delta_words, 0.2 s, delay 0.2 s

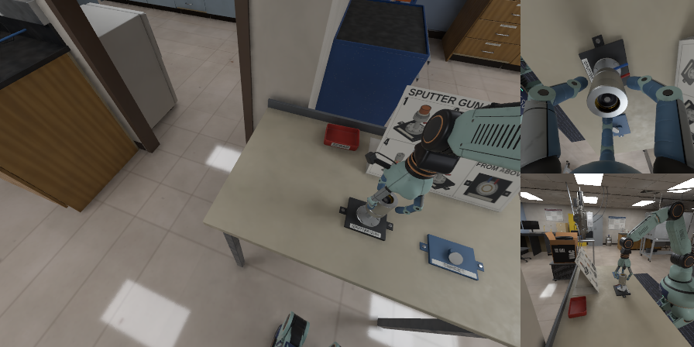R 335 512 260, 0 100 0, 93 0 37, 65, tips 0 -41 146, 35 20 146, -35 21 146. Base. Camera 638, 0 83 56, 100 0 0

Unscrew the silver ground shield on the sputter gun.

R right 0 cw 55 open 1t500500500i501500500m500500500 B500500500
